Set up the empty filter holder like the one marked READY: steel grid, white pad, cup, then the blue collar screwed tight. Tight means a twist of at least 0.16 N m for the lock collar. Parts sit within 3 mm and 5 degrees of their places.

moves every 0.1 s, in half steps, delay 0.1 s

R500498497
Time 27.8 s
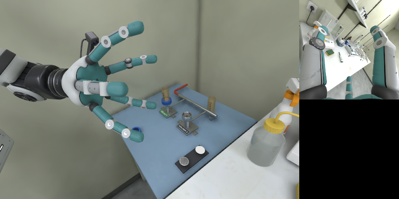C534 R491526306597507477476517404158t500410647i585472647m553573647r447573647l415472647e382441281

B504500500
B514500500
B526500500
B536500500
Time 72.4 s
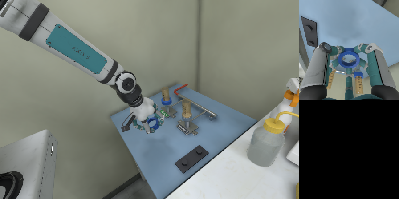C534 R486600361524595519496481598053t500466646i532489646m520527647r480528646l467489646e419465305

R577436527493484499500
R581442528484484510500
R584448531480484517500
R586456532480484520500
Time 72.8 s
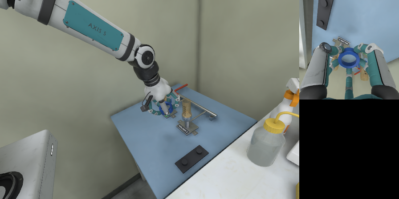C534 R503587367520597515484488598053t500466646i532489646m520527647r480528646l467489646e423467306

R582470531481484518500
R574482527484484518500
R560494520488488514500
R544504514492492509500
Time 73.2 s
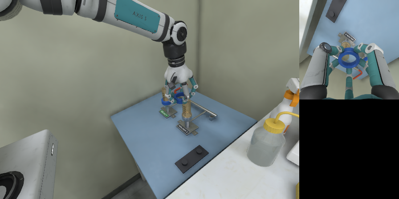C534 R520582374504600503473498596053t500466646i532489646m520527647r480528646l467489646e438479315

R523504507496496505500
R509502502499498502500
R501498498
hold
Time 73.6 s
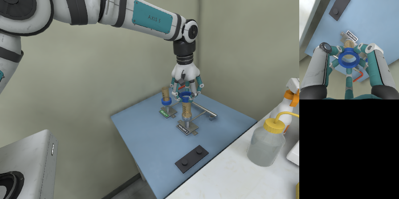C534 R524583375500600500470500595053t500466646i532489646m520527647r480528646l467489646e445487320

hold
hold
R500504497503494500500
R498512499502486501500
R497520497500480500500
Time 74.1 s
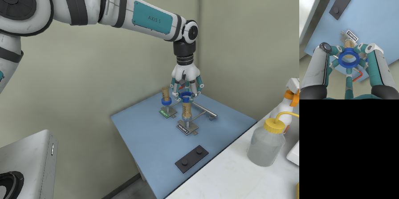C534 R524584376500600501467500594053t500466646i532489646m520527647r480528646l467489646e445487320

R497524497500476500500
R498526496500472500500
R500528497500472500500
R500538497500470500500
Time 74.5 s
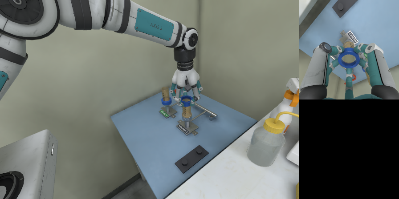C534 R524589376500600500450500586053t500466646i532489646m520527647r480528646l467489646e447488320

R498548496502470501500
R498556496502470501500
R500558497501470498500
R500548497501472498500
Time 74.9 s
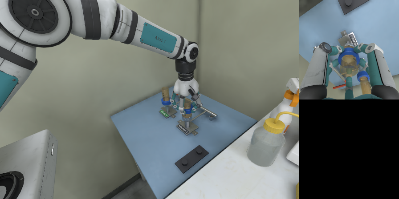C534 R524601375499600501431499573052t500466646i532489646m520527647r480528646l467489646e449492322

R497534497500478500500
R498520496500484500500
R500508497501490498500
R498502499i491502497m492492495r506491496l510505496
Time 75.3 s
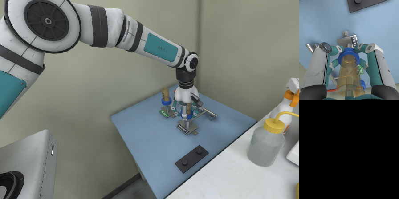C534 R524608375499600501421499561052t500466646i532489646m520527647r480528646l467489646e451496324

hold
hold
R498502499500544500500
R498502499500588500500
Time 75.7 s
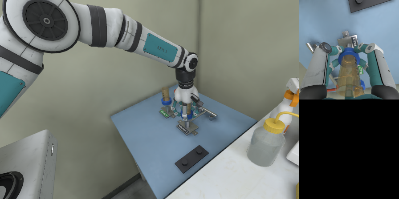C534 R524608375500600501423500564052t500466646i532489646m520527646r480528646l467489646e451496324

R497502497502606501500
R498502496502608501500
R500502497502608501500
R498502499500608500500
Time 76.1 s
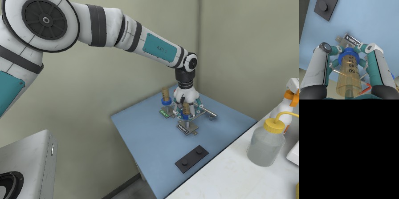C534 R524608375501600501489499599052t500466646i532489646m520527646r480528646l467490646e451495323

R497502497500608500500
R498502496502608501500
R498502496502608501500i492503498m492492497r505490497
R498502496502608501500
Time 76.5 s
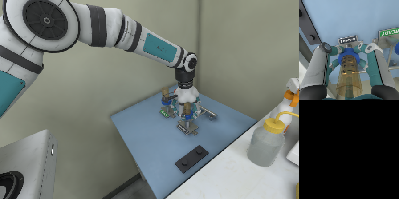C534 R524608375501600500571499570053t500466646i532489646m520527646r480528646l467490646e451495324

R498502496500608500500
R498502496500610500500
R498502496500610500500
R498502496500608500500
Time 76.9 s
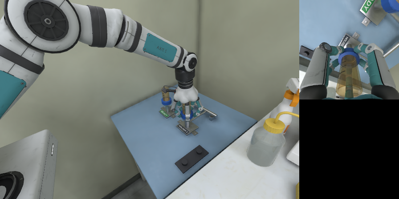C534 R524608375501600499600499508053t500466646i532489646m520528646r480528646l467490646e451496324

R498502496500608500500
R498502496500608500500
R498502496500608500500
R498502496500608500500
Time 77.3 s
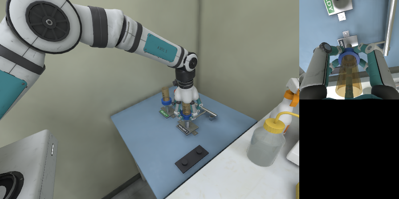C534 R524608375500600499575499434053t500466646i532489646m520528647r480528646l467490646e451496324

R498502496500608500500
R498502496500608500500
R498502496500608500500
R498502496500608500500
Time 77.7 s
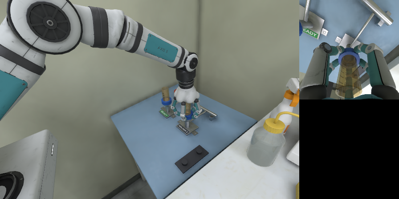C534 R525608375500600499505499400053t500466646i532489646m520528647r480528646l467490646e452496324

R498502496500608500500
R498502496500602500500
R498502496500564500500
R498502496500524500500
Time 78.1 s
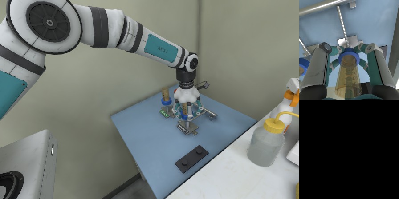C534 R525608375499600500437500423053t500466646i532489646m520528646r480528646l467490646e452496324

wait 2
Rt500505498i494503498m494494497r504492497l508503497
Rt500502499i498501499m498498499r501497499l503501499
Rt500499500i501500500m501500500r500501500l499500500
R497502497500492500500
R497502497500456500500t500499500i501500500m500501500r500501500
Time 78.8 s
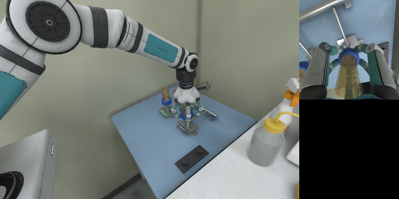C534 R525608375500600500434500425054t500465646i533489646m520528647r479529646l466489646e452496324

R498500496500418500500t500499500i501499500m500501500r499501500l499500500
R498498496500402500500t500497500i503498500m502503500r498502500l497499500
R497498497500398500500t500496500i504498500r498503500l496499500
R498496499500396500500t500497500i503499500l498499500
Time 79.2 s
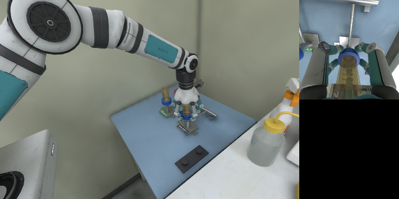C534 R524609375500600500479499402058t500463646i535488646m521530647r478530646l464489646e452496324

R500496497500398500500m502502500
R500498497500398500500i501500500r499501500l499500500
R500498497500396500500
R500498497500396500500i501500500
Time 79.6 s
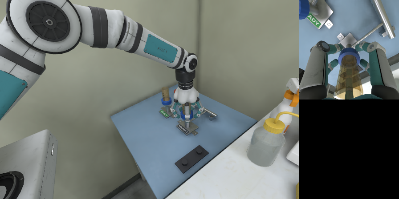C534 R524609375500600499561499421065t500460646i538487646m524533647r477533646l462488646e451496324

R500498497500398500500
R498498496500398500500
R498498496500398500500
R500498497500396500500
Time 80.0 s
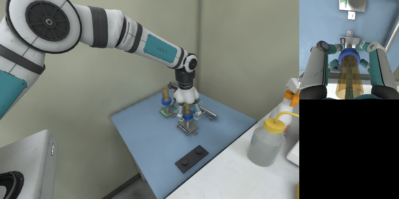C534 R524609375501600499597499477065t500460646i539487646m524533647r476533646l461488646e451496324

R501498498500396500500
R500498497500398500500
R498498499500398500500
R498496499500398500500
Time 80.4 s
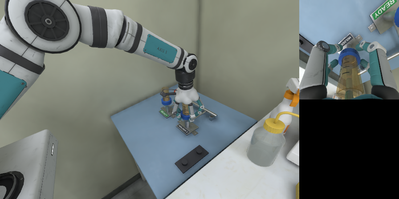C534 R524609375501600500585499552065t500460646i539487646m524533647r476533646l461488646e451496324

R500496497500396500500
R500498497500396500500
R500498497500398500500
R497498497500398500500
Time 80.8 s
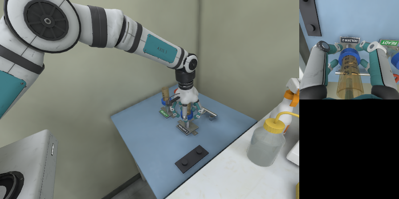C534 R524609375501600500524499597065t500460646i539487646m524533647r476533646l461488646e451496324

R497498497500398500500
R500498497500396500500
R500498497500396500500
R500498497500398500500
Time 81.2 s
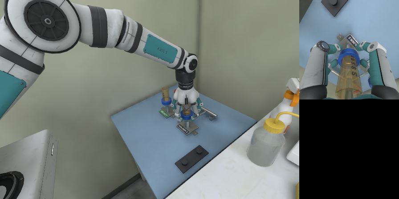C534 R524609375500600501449500586065t500460646i539487646m524533647r476533646l461488646e451496324

R498498499500398500500
R498498499500396500500
R498498496500396500500
R498498496500398500500
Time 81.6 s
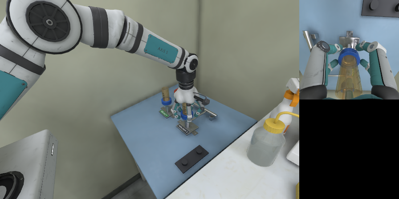C534 R524609375500600500403500525065t500460646i539487646m524533647r476533646l461488646e452496324

R500498497500404500500t500501500i499501500m499498500r501499500l501500500
R498498499500440500500t500505500i495502500m497495500r503496500l504501500
R500498497500478500500t500508500i492503500m495493500r505493500l508502500
Rt500510500i490503500m493492500r506491500l510503500
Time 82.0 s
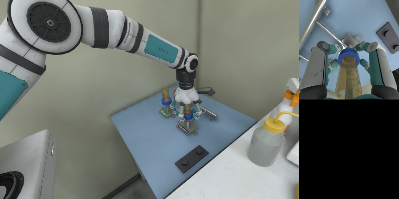C534 R524609375499600500408499462062t500461646i537488646m523531647r477532646l462488646e452496324

R498498496t500499500i489503500m493491500r506491500l511503500
Rt500502499i497501499m497496498r502497499l503501499
Rt500507497i493502496m495493495r505494496l507502496
R500500497500508500500t500510496i490504494m494491494r506492494l510504494
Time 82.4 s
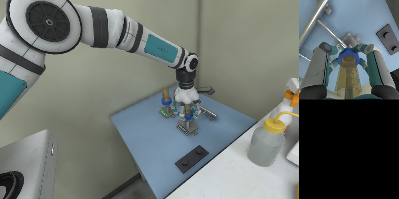C534 R524608375499600500408499460053t500463647i533489648m520527648r480528648l466488648e452496324

R500498497500544500500t500509497
R500498497500582500500r506492496l510503496
R498498496500600500500
R498496496501604498500
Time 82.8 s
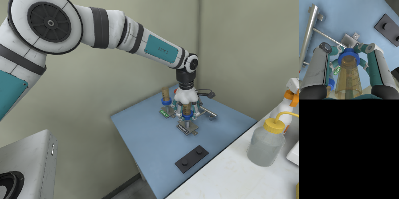C534 R524609375499600500400499491052t500465646i533490646m520527647r480528646l467489646e452496324

R500496497500604500500
R500496497500604500500
R500496497500604500500
R500496497500602500500
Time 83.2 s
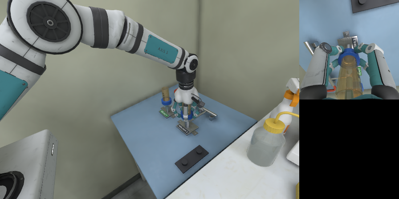C534 R524609375500600500423500564053t500466646i533490646m520527646r480528646l467490646e452496324

R500496497501602498500
R498496496501604498500
R498496496500604500500
R500496497500604500500
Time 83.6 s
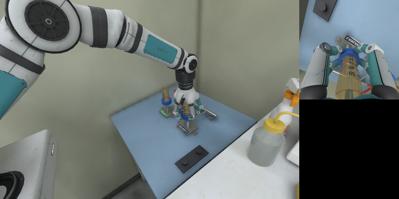C534 R524609375501600500490500599053t500466646i533490646m520528647r480528646l467490646e451496324

R500496497500604500500
R500496497500602500500
R498496496501602498500
R498496496501604498500
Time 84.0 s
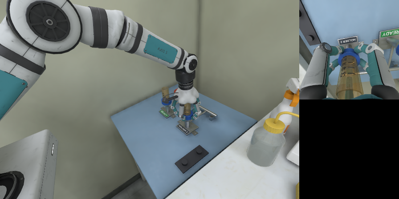C534 R524609375500600500563500578053t500466646i533490646m521528647r480528646l467490646e451496324

R498496496500604500500
R500496497500604500500
R498496496500604500500i490503497m493491496r505490497l509501497
R498496496500602500500
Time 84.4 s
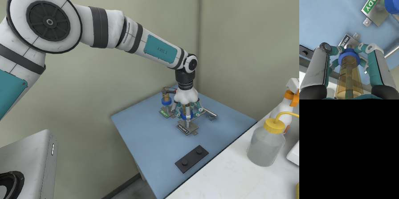C534 R524609375501600500599499511053t500466646i533490646m521527647r480529646l467490646e451496324

R498496496500602500500
R498496496500604500500
R498496496500604500500
R498496496500604500500
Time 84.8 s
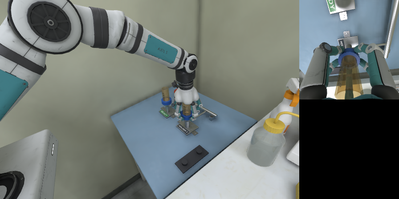C534 R524609375500600499578499438053t500466646i533490646m521527647r480528646l467489646e451496324

R498496496500604500500
R498496496500604500500
R498496496500602500500
R498496496500602500500
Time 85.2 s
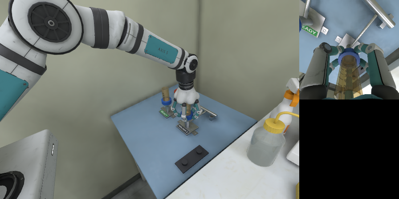C534 R524609375500600499512500401052t500465647i533489646m520527646r480528646l467489646e452496324

R498496496500604500500
R497496497500596500500
R497496497500560500500
R500496497500522500500
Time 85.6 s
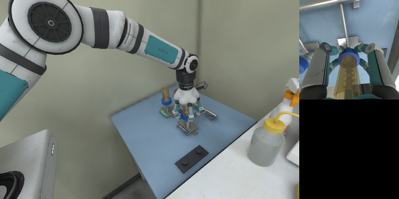C534 R524610375500600500441500420052t500465647i533489646m520527646r480527646l467489646e452496324

hold
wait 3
R498494496
hold
hold
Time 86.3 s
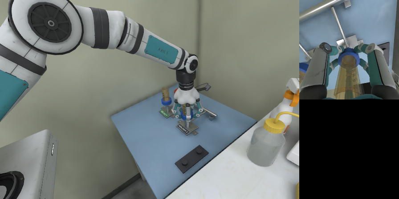C534 R524610375500600500433500426052t500465647i533489646m520527646r480527647l467489646e452496324

Rt500504498i495502498m497495498r503496498l505502498
Rt500501500i500500501m500500501r501500500l501500500
Rt500499500i501500500m500501500r500501500l499500500
R500494497500492500500m500501500r500501500
R500496497500454500500t500499499i501500499m501501499r499501499
R498498499500416500500t500499500r499501500l499500500
